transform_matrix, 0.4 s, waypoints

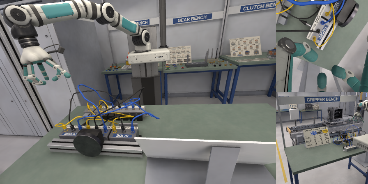R 686 -366 330, 6 12 -99, 88 -47 0, 36, tips 0 -26 133, 113 -37 128, 15 21 132, -15 21 132, -113 -36 129. Base. Camera 1152 87 473, -90 -14 -41, -10 99 -11
matrix: 0.469 0.881 0.061 0.686 0.873 -0.473 0.121 -0.366 0.135 -0.003 -0.991 0.330; gripper: 0.036; thumb: 0.000 -0.026 0.133; index: 0.113 -0.037 0.128; middle: 0.015 0.021 0.132; ring: -0.015 0.021 0.132; little: -0.113 -0.036 0.129
base: 0.000 0.000 0.000

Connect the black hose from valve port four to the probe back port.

matrix: 0.469 0.881 0.064 0.686 0.873 -0.474 0.119 -0.366 0.135 0.000 -0.991 0.352; gripper: 0.037; middle: 0.016 0.022 0.132; ring: -0.016 0.021 0.132; little: -0.112 -0.037 0.130
